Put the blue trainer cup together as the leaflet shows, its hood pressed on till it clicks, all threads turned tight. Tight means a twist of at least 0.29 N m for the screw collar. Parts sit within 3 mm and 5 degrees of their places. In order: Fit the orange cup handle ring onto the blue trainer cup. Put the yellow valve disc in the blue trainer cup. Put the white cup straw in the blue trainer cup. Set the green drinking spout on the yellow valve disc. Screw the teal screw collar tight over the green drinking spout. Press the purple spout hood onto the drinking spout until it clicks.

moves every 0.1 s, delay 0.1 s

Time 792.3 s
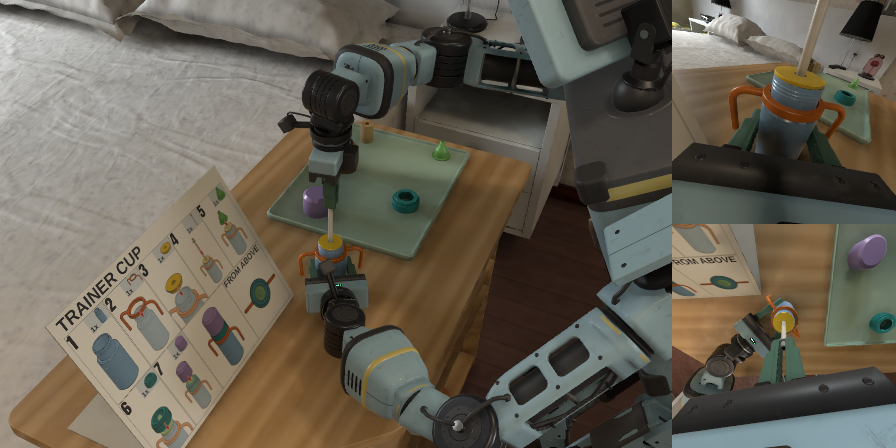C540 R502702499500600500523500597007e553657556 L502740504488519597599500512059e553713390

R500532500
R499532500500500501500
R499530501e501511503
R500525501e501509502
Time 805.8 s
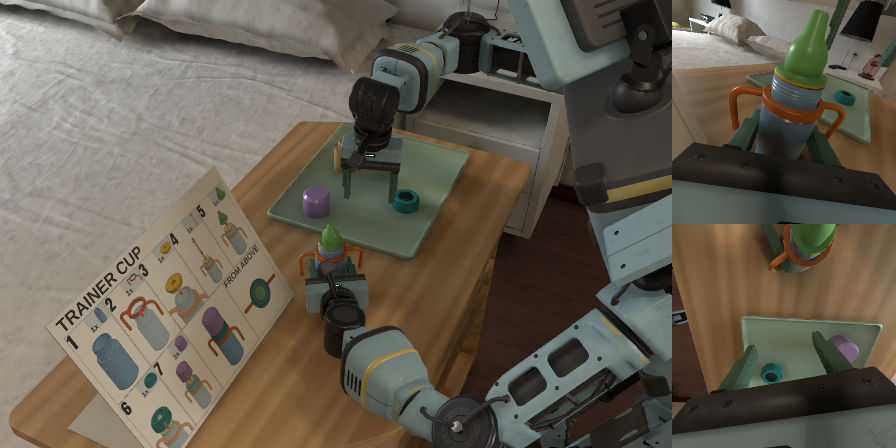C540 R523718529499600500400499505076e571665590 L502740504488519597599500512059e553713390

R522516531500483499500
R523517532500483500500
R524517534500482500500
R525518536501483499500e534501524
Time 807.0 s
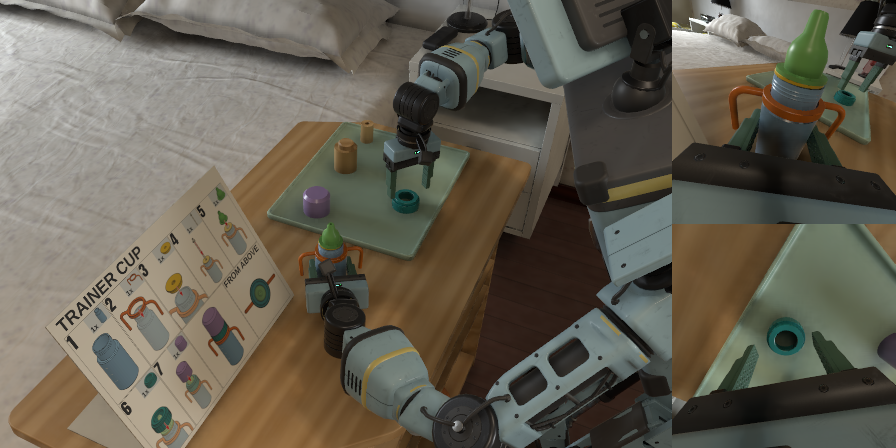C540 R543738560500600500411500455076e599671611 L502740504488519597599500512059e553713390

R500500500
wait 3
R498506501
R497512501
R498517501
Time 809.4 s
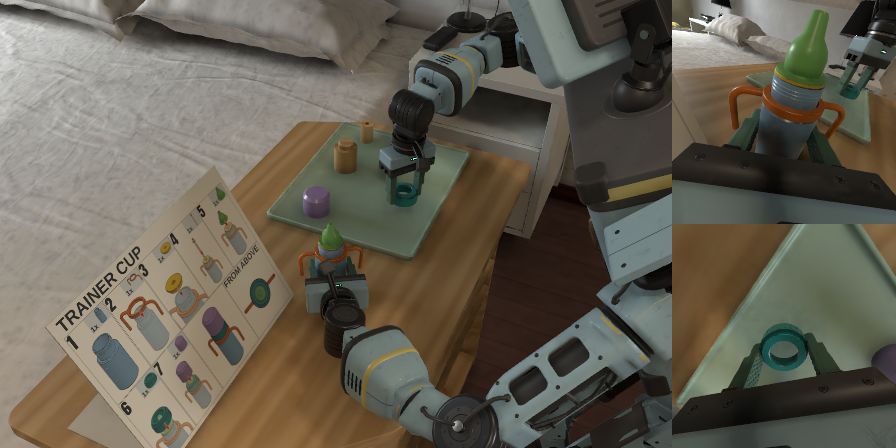C540 R539738555500600500416500445057e593671608 L502740504488519597599500512059e553713390

R477476467500482500500
R477479467500481500500
R478480468500481500500
R479481471500481500500
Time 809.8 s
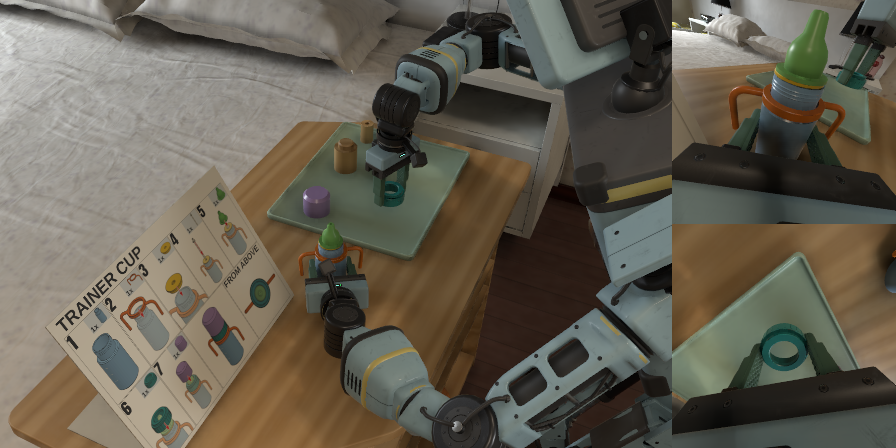C540 R530728541500600500435500424057e580668599 L502740504488519597599500512059e553713390

R480481472500481500500e474489478
R481482472500481500500
R481482472500481500500
R481482472500481500500
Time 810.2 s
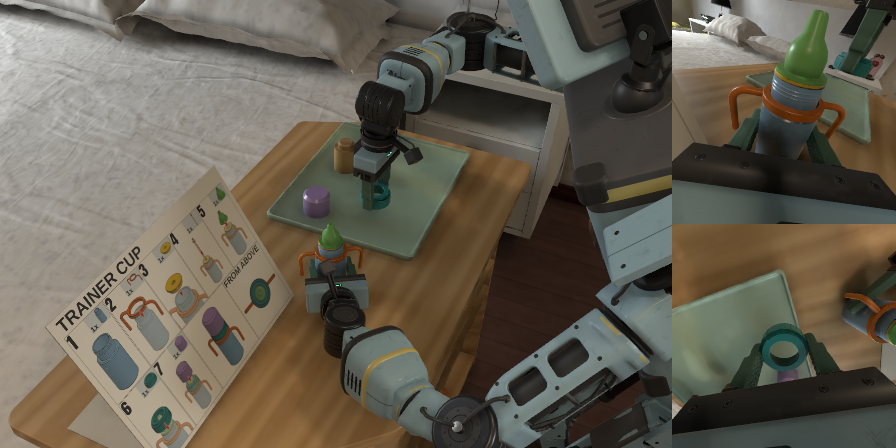C540 R522720528500600500460500409057e569664589 L502740504488519597599500512059e553713390

R480482472500481500500
R480482471500481501500
R480481470500481501500
R479480470500481500500
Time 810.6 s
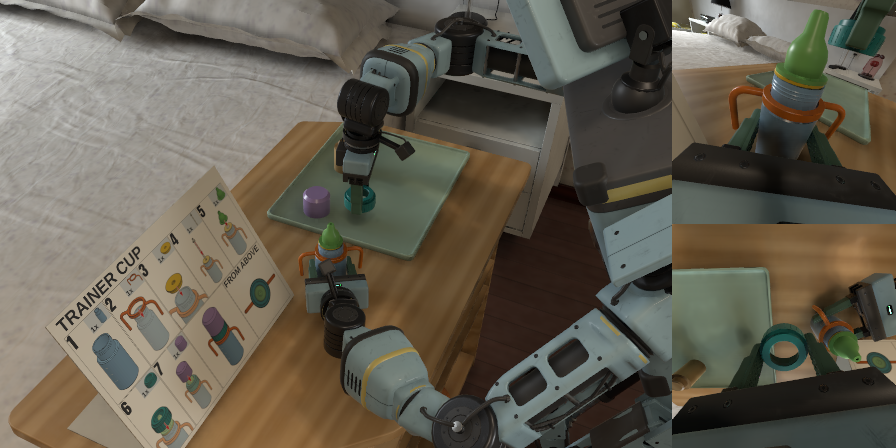C540 R513712516500600500487500401057e561661577 L502740504488519597599500512059e553713390

R478480469500482500500e483486466
R478481468500483500500
R480485470500484501500
R485501478500487501500
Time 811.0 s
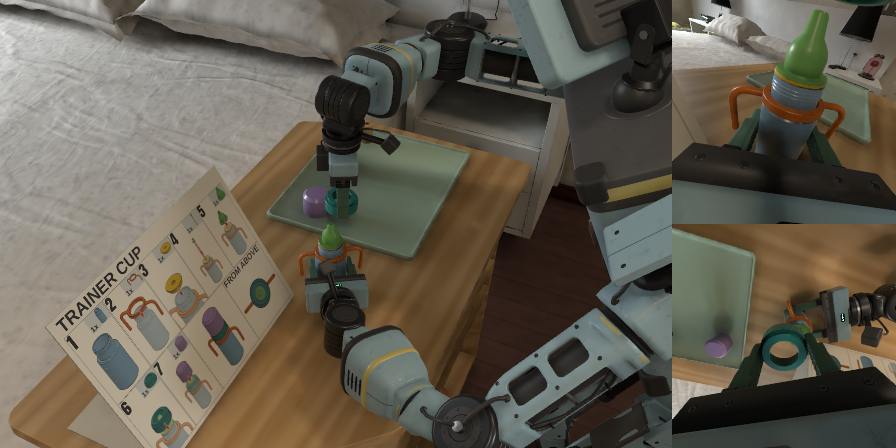C540 R505704502500600500513500401057e554656561 L502740504488519598599500512059e553713390

R490515486500490501500
R495527494500493500500
R498530498500495500500
R499527500
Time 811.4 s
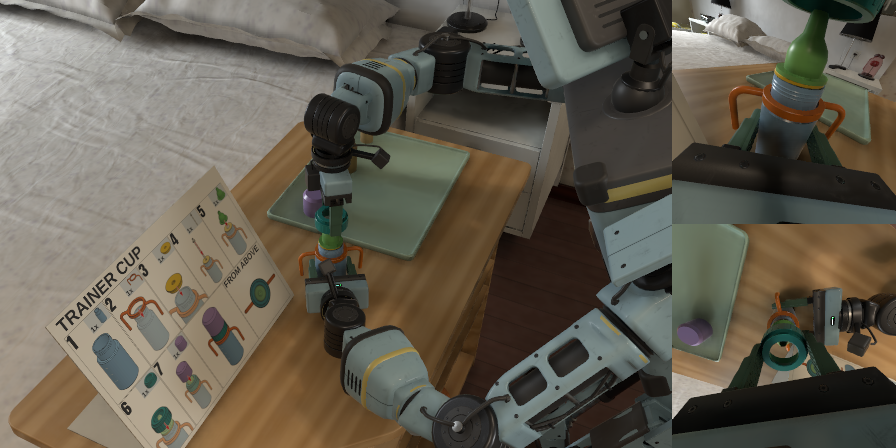C540 R502713498500600500525500403057e553661556 L502740504488519597599500512059e553713390

R500519500
R500510501
R500504501
R500501500
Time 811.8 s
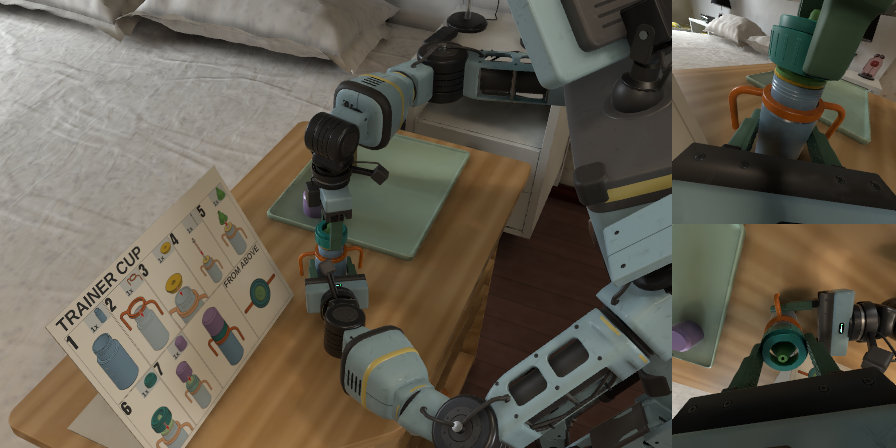C540 R502719498500600500525500403057e553664557 L502740504488519597599500512059e553713390

hold
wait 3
R499502500
R499504500
R499506500
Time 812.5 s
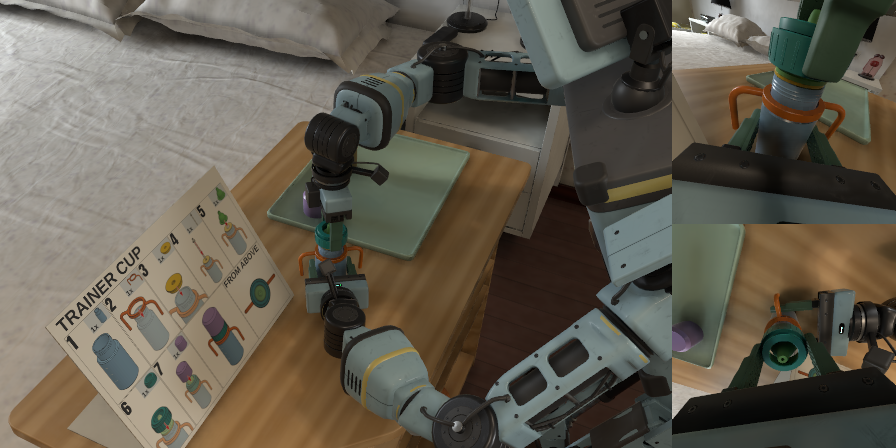C540 R502719498500600500525500403057e553665556 L502740504488519597599500512059e553713390

R500505501e500499500
R500504501
hold
hold
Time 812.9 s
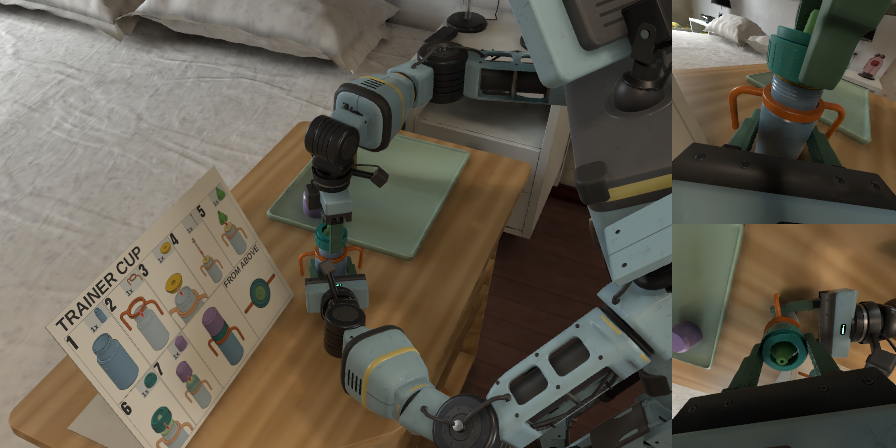C540 R502720498499600501525501403057e553664556 L502740504488519597599500512059e553713390

R500503500
R500502500
R500500500
R500499500
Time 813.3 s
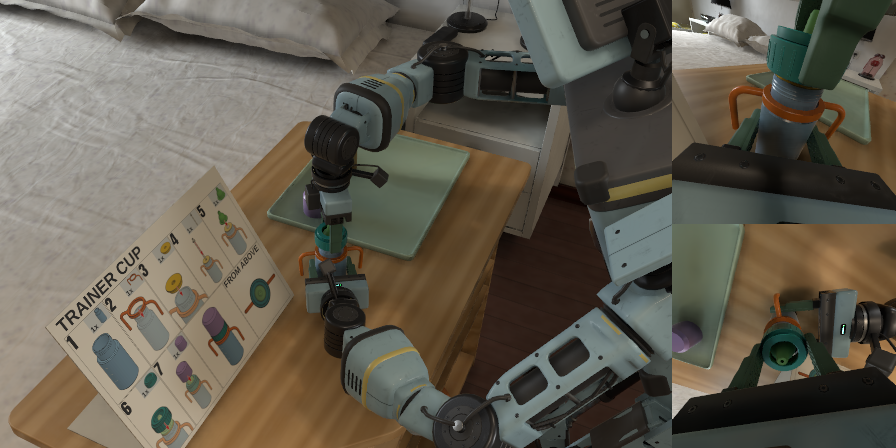C540 R502720498500600501525501403057e553664556 L502740504488519597599500512059e553713390

R499498501
R499498501
R500498500
hold
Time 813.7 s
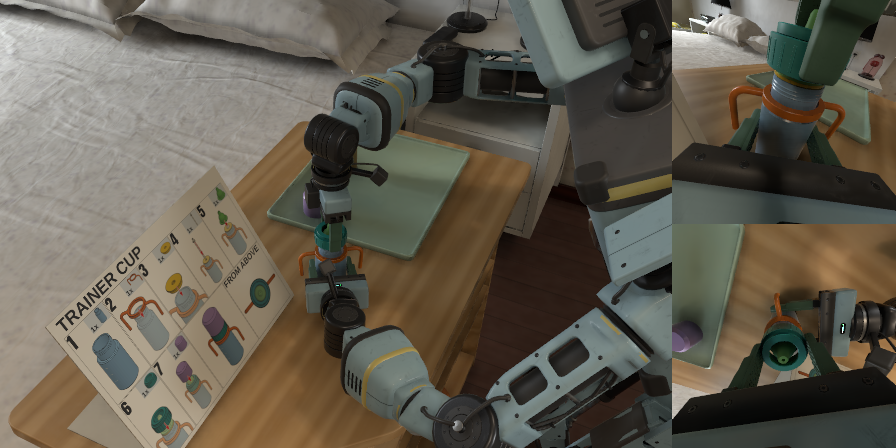C540 R502719499500600500525500403057e553664556 L502740504488519597599500512059e553713390

R500499500
hold
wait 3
R500502501
R500504501
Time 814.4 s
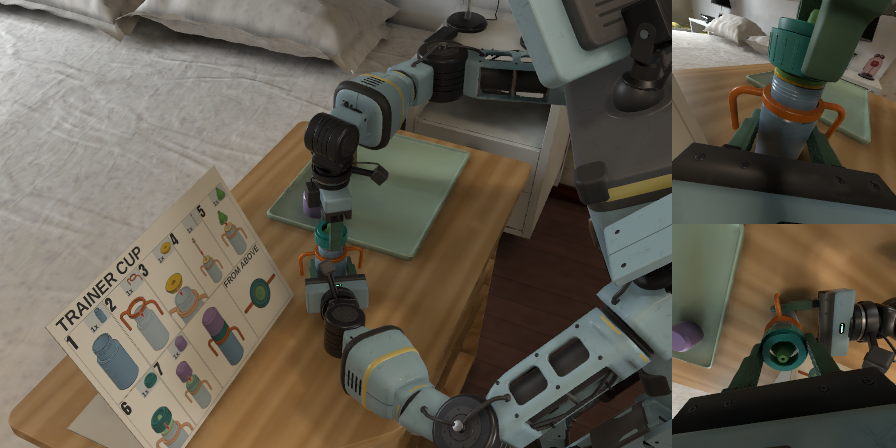C540 R502719498500600500525500403057e553664557 L502740504488519597599500512059e553713390

R500505501
R499504500
R499503499
R499502498
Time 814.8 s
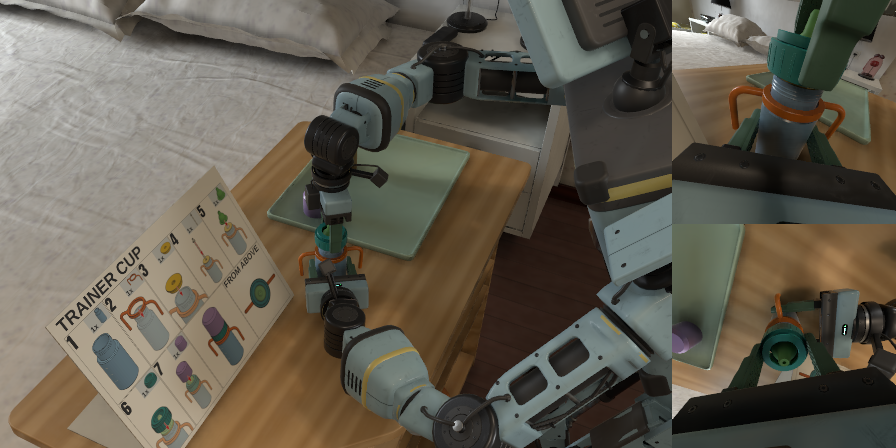C540 R502721499500600500525500403057e553665556 L502740504488519597599500512059e553713390

hold
hold
hold
R500500501
hold
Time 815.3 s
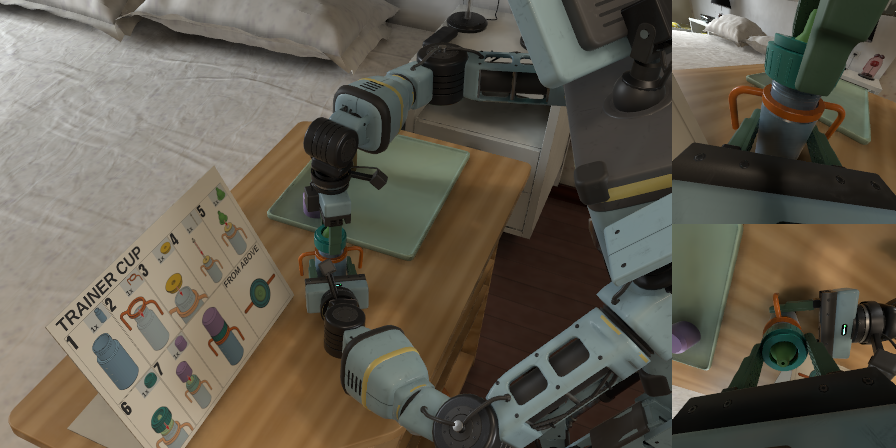C540 R502721498500600500525500403057e553665556 L502740504488519597599500512059e553713390

hold
R500500500
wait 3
R501501500500498500500
R501502500500491500500
R500502500500485500500
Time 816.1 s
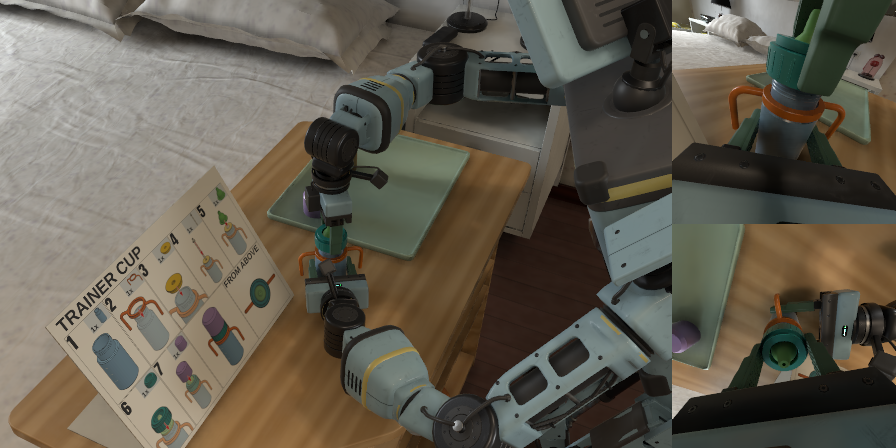C540 R502721499500600500530500405057e553665557 L502740504488519597599500512059e553713390

R499503500500482499500
R500503500500482499500
R500502500500488500500
R500501500
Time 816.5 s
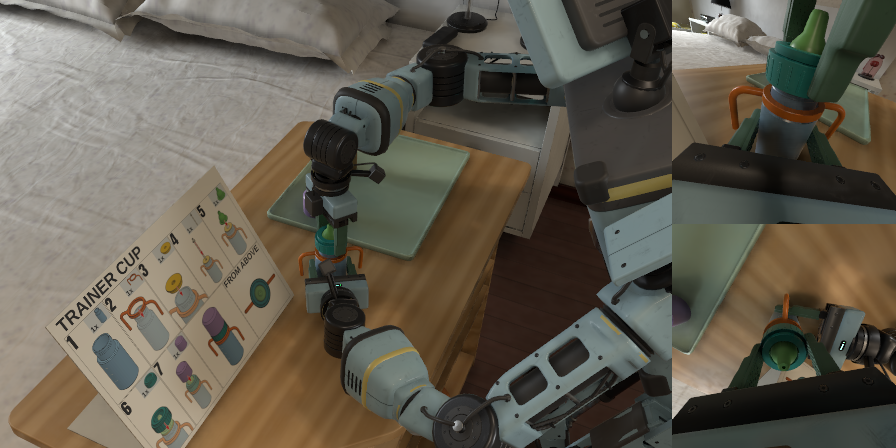C540 R502722498500600500552500415057e553666556 L502740504488519597599500512059e553713390

hold
hold
R500504500
R500506500500504500500
R500505500500523500500e500500500
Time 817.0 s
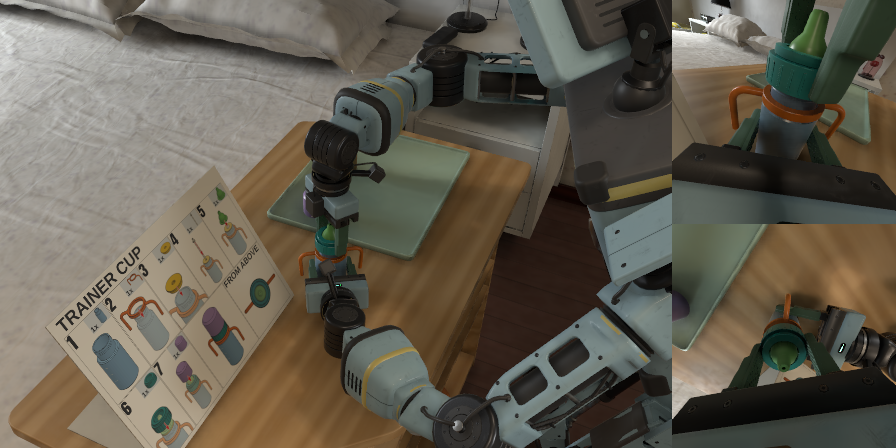C540 R502723499500600500552500414057e553666556 L502740504488519598599500512059e553713390

R500503500500543500500
R500503500500553500500
R500503500500555500500e500502500
R500503500500555500500
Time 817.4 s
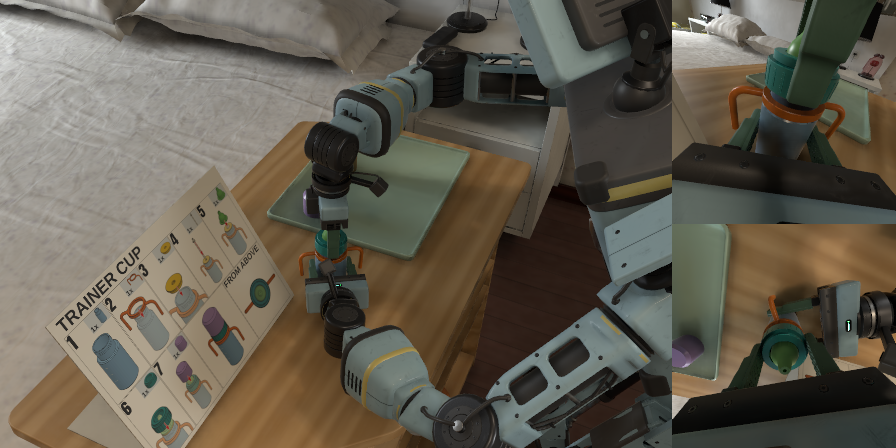C540 R502723498500600500493500400057e553666556 L502740504488519597599500512059e553713390

R500503500500556500500
R500503500500556500500e500504499
R500503500500555500500
R500503500500555500500e500501500
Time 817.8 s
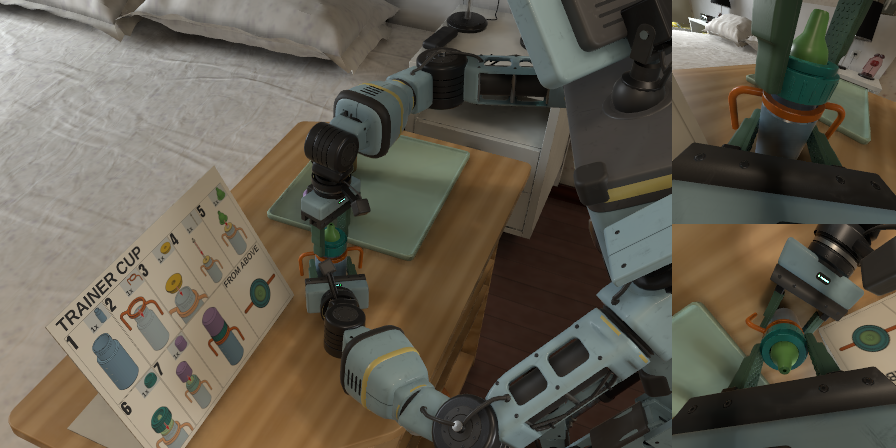C540 R502724498500600500423500437057e553667556 L502740504488519597599500512059e553713390

R500503500500555500500
R500503500500556500500
R500503500500555500500
R500503500500555500500e500502499
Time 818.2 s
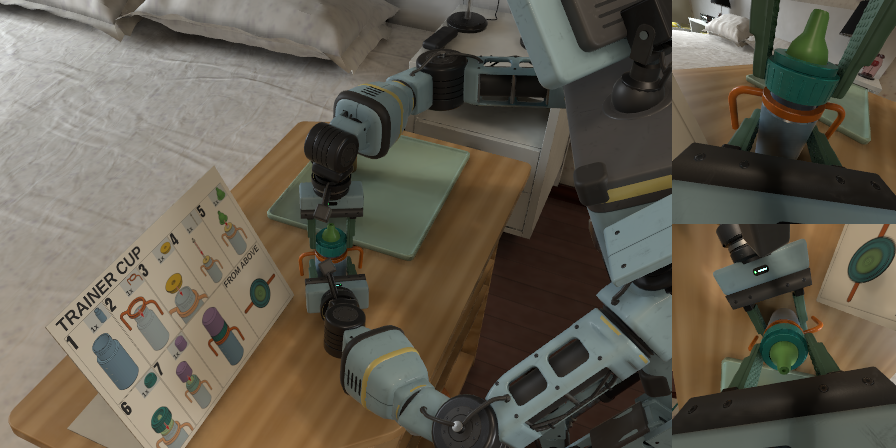C540 R502724498500600500401500512057e553669556 L502740504488519597599500512059e553713390

R500503500500556500500
R500503500500555500500
R500503500500556500500e501502501
R500503500500556500500
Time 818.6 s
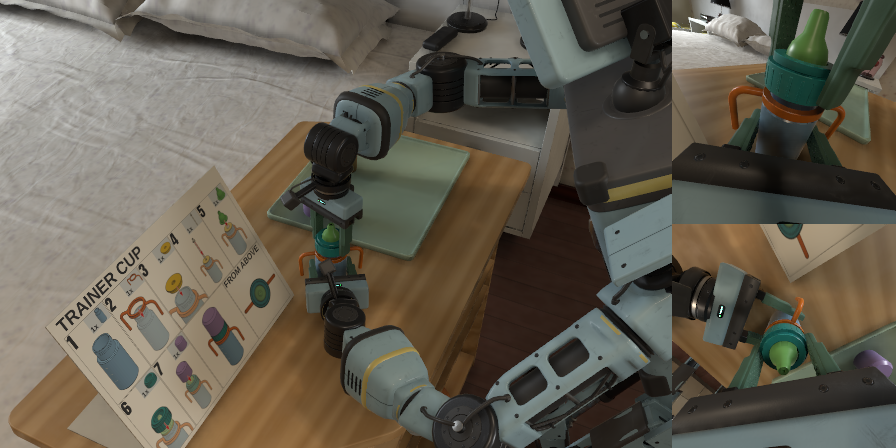C540 R502724498500600500441500580057e553669556 L502740504488519597599500512059e553713390

R500503500500555500500
R500503500500555500500
R501503500500555500500e501504501
R501503500500556500500
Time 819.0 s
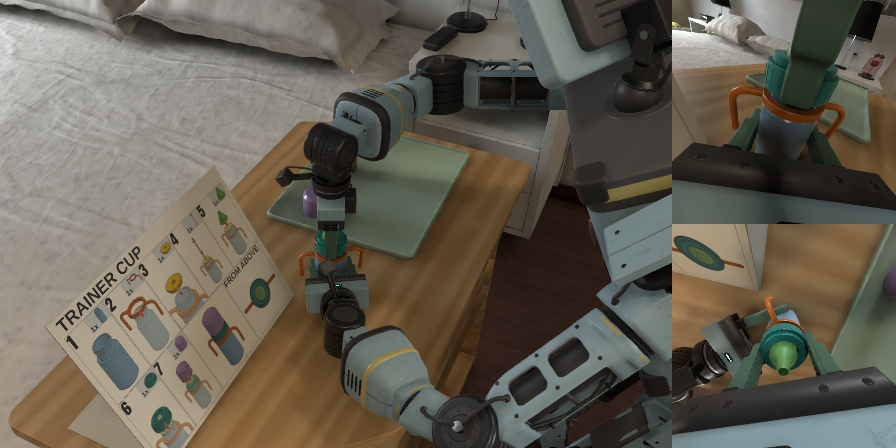C540 R502724499500600500517500599057e553671556 L502740504488519597599500512059e553713390

R500503500500556500500
R500503500500555500500e501504500
R500502500500555500500
R500502500500555500500
